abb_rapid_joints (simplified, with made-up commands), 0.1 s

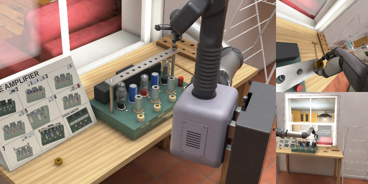R joints 142 102 57 81 48 84 -127, 352 -651 228, 0 1 -100, 25 -97 -1, 14, tips 11 21 104, 13 56 105, 6 38 53, -9 36 47. Torso joints 816. Base. Camera -170 990 1080, 33 -78 -54, -92 -40 2
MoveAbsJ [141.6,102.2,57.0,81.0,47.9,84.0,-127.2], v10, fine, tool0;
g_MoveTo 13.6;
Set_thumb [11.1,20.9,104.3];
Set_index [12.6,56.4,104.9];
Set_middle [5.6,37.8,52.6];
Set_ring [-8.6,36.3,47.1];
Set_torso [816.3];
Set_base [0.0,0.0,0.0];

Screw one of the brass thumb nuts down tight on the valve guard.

MoveAbsJ [139.8,94.6,51.3,76.8,47.6,91.7,-104.4], v400, fine, tool0;
g_MoveTo 0.2;
Set_thumb [14.0,30.9,102.3];
Set_index [14.2,45.3,102.0];
Set_middle [5.6,37.8,52.5];
Set_ring [-8.6,36.4,47.2];
Set_base [0.0,-0.1,0.0];
